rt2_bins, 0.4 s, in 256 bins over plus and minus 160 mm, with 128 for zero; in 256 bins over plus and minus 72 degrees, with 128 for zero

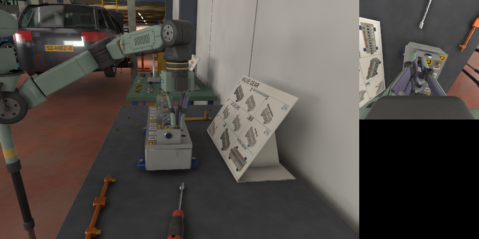R 777 -128 182, 0 0 -100, -98 -22 0, 6. Base. Camera 729 -797 418, 8 94 -33, 100 -8 2

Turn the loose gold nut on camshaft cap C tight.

0 128 129 128 128 128 63 254 128 128 128
